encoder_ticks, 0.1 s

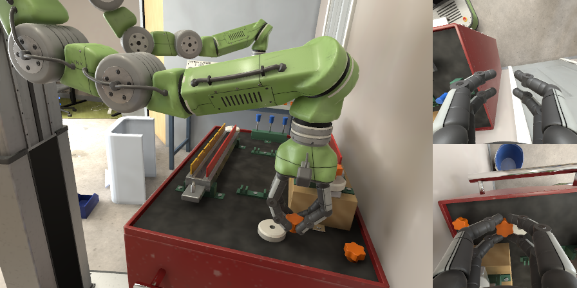R joints 15 21 45 38 132 131 -46, 602 -336 1024, 1 0 -100, -96 28 -1, 5, tips 19 -11 145, 18 10 145, -18 10 145, -18 -10 145. L joints 23 31 47 29 129 137 -9, 600 419 1088, 0 -1 -100, 40 92 -1, 30, tips 19 23 146, 18 -23 146, -18 -23 146, -18 23 147. Torso joints 841. Base. Camera 463 -734 1315, -1 93 -37, 100 3 5
2219,2291,2558,2485,3553,3540,1520,5,19,-11,145,18,10,145,-18,10,145,-18,-10,145,2315,2402,2586,2379,3512,3608,1947,30,19,23,146,18,-23,146,-18,-23,146,-18,23,147,841,0,0,2048

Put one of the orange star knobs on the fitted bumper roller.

2203,2138,2720,2535,3469,3659,1451,0,18,-5,143,18,0,141,-18,0,141,-18,1,141,2315,2404,2583,2379,3513,3606,1949,29,19,23,146,18,-23,146,-18,-23,146,-18,23,147,841,0,0,2048
